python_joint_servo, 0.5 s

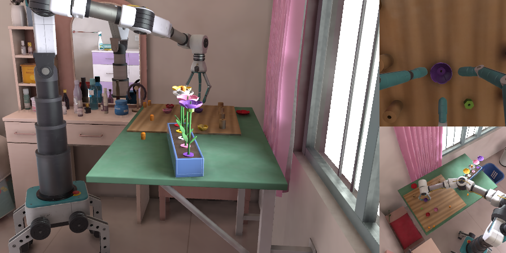R joints 80 11 -101 50 90 -74 -80, 727 -108 857, -1 0 -100, -50 87 0, 59, tips 0 -36 199, 31 18 200, -31 18 199. Torso joints 437. Base. Camera 22 -1792 1253, 35 89 -28, 93 -36 2
arm.servo_j([1.394, 0.194, -1.755, 0.866, 1.569, -1.292, -1.402])
arm.gripper.move(0.059)
arm.move_thumb(0.000, -0.036, 0.199)
arm.move_index(0.031, 0.018, 0.200)
arm.move_middle(-0.031, 0.018, 0.199)
torso.move(0.437)
base.move(0.000, 0.000, 0.000)

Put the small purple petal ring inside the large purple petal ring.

arm.servo_j([1.388, 0.194, -1.754, 0.867, 1.564, -1.280, -1.398])
arm.move_thumb(0.000, -0.037, 0.199)
